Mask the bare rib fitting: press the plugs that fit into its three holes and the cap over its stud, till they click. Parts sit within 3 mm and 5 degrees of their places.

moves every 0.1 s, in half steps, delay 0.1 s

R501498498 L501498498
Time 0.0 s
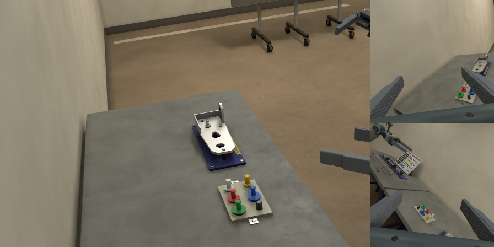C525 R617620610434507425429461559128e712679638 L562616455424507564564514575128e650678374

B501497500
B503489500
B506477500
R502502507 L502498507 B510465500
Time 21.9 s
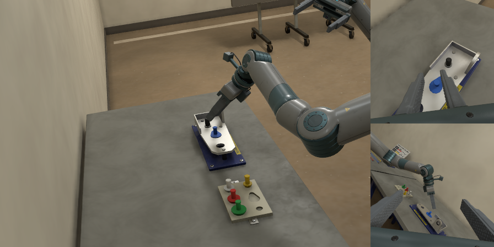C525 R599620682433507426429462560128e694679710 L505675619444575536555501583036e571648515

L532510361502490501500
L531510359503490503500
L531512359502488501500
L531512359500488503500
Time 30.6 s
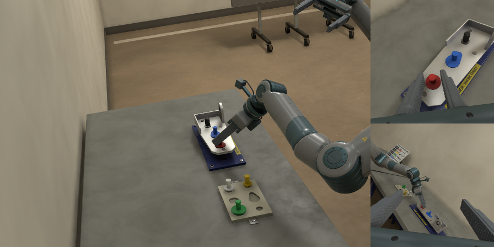C525 R599620682433507426430462560128e694679710 L507686607439569538554500584036e578659503

L542438428e500478431
L550468400500500500503e520496405
L555494383e535508387
L556506376e546512378
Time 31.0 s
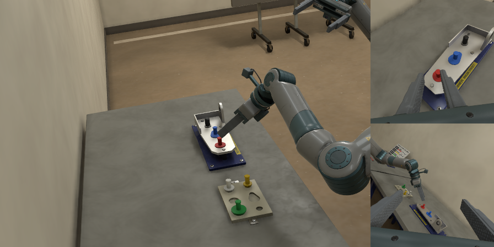C525 R599620682433507426429462560128e694679710 L514677595439569538553500585039e579657489

L556510373e553508376
L556514373e562506376
L556512373e567500375
L556516376e574496376
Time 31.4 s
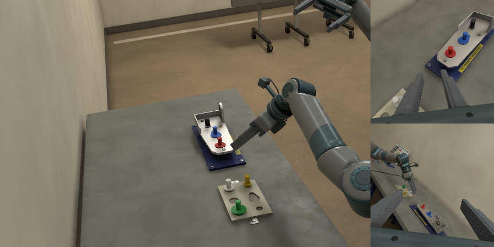C525 R599620682433507426430462560128e694679710 L523679574439569539554500584039e589658468

L551520382500502500500e578492382
L543528394e577494397
L525538429e560502432
L509542463e538510466
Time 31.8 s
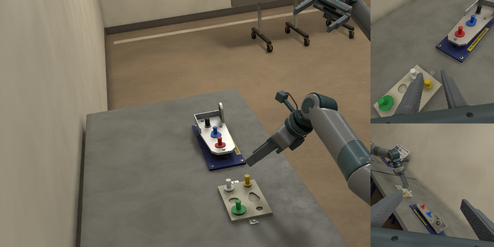C525 R599620682433507426430462560128e694679710 L531683555439569539554500584039e602657450

L499532489
hold
hold
hold
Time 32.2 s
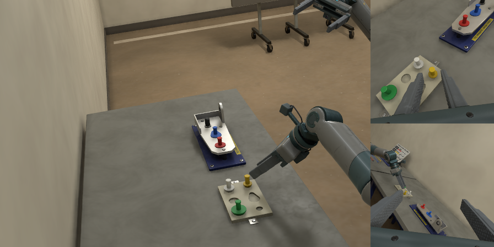C525 R598620682433507426429462560128e694679710 L531688553439569539554500584039e604658449

L501498498
hold
L496504502
L486514507
L477526514502500501494
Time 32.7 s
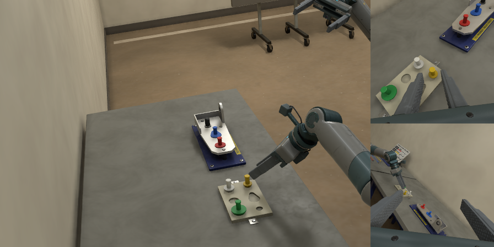C525 R599620682433507426430462560128e694679710 L530689553439569539554500584039e603659450

L470534519
L469536520
L470532519502498501497
L478524513
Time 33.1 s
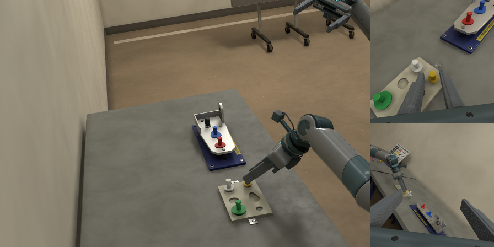C525 R599620682433507426430462560128e694679710 L525695556439569539554500584030e602662454

L488514508
L497506500500500500500
hold
L501498498500500500470
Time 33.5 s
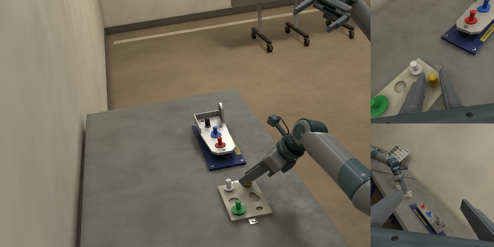C525 R599620682433507426430462560128e694679710 L523697557439568539554500584030e602663456

hold
hold
hold
L501486498
L501466498
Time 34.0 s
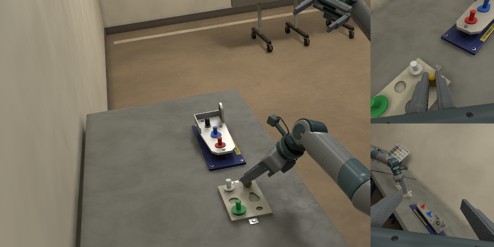C525 R599620682433507426430462560128e694679710 L523697558439569539554500584014e602663456

L501438498496504502500e476464494
L504412498489512506500e463444497
L504402511481518510500e451434505
L506410532475522513500e439438526
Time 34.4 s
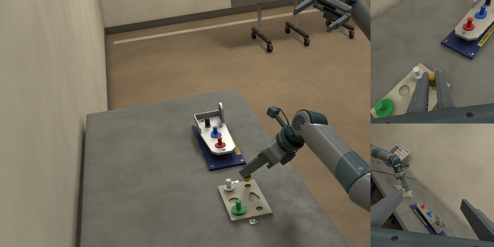C525 R599620682433507426430462560128e694679710 L523686558438568539557504582014e597656455

L506434545472524513500e440452541
L507462543470528516500e451462537
L505484542467530516500
L506498551467530516500
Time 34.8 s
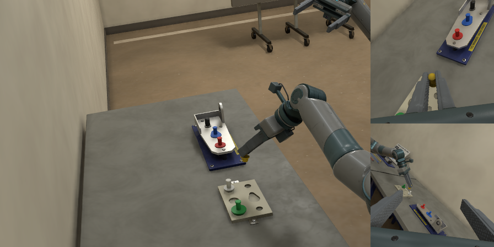C525 R598620683433507426430462560128e694679710 L524676564438570536567522571014e588649461

L508502563467530516500
L509502572466530518500
L509502575467530519500
L507502573466530518500
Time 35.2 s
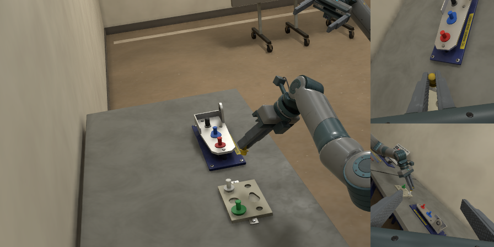C525 R599620682433507426430462560128e694679710 L524676575437570534575541552014e580646472

L507502573469530518500
L509502575467530516500
L509502575467530516500
L509502575466530518500
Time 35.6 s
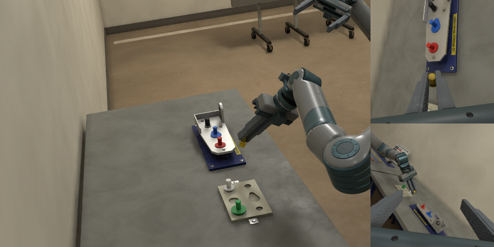C525 R599620682433507426430462560128e694679710 L525677588436570531577557529014e574642485

L507502573466530518500e467464580
L509502575467530519500e470464583
L507500573467530519500
L509502575467530516500
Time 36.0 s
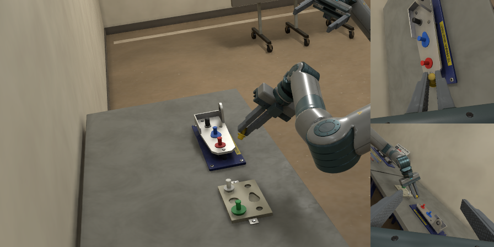C525 R599620682433507426430462560128e694679710 L526678601434569529573568503014e569636499

L509502575467530516500
L508500576467530516500
L509500575466530518500
L509500575466530518500
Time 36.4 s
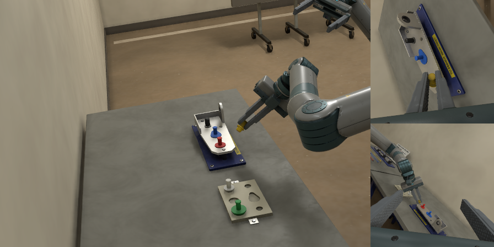C525 R599620682433507426430462560128e694679710 L527679614432568527564573477014e566630513

L509502575466530518500
L508502576469530518500
L508500576469532518500
L509500575469532518500
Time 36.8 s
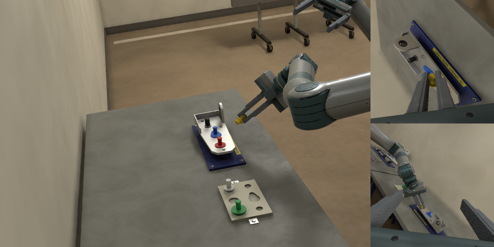C525 R599620682433507426430462560128e694679710 L528679627429566525550572453014e565625528

L508500563466530518500
L506498545466530518500
L504498535467530516500
L501500538470528516500
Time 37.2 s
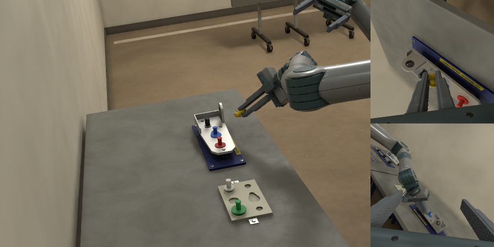C525 R599620683433507426430462560128e694679710 L529680637427564525533565431014e566619538

L494506558475524513500
L483512583481518510500
L475518592486512507500
L471516578490508505500
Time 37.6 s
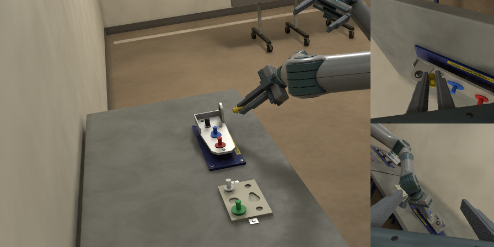C525 R599620682433507426430462560128e694679710 L527681648426562526518556419014e569617551

L478512550496506505500
L487504523
L496500505
hold
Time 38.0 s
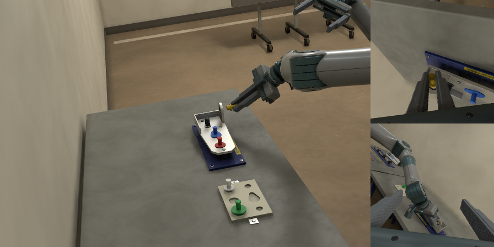C525 R599620682433507426430462560128e694679710 L523684657426562526515553417014e572618557

L501498498
hold
hold
L493500496
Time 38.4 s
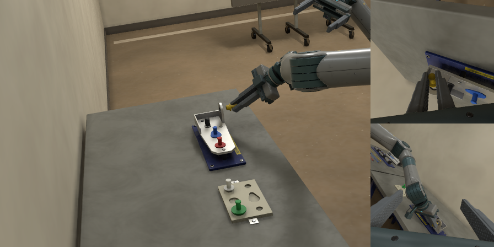C525 R599620682433507426429462560128e694679710 L523684657426561527514554417014e572618557

L483500495
L476500494
L474498493
L478498494
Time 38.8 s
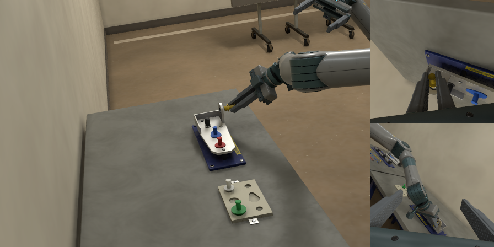C525 R599620682433507426430462560128e694679710 L520684657426561526515553417014e572619557

L478498494
L477496493
L471498493
L470496492
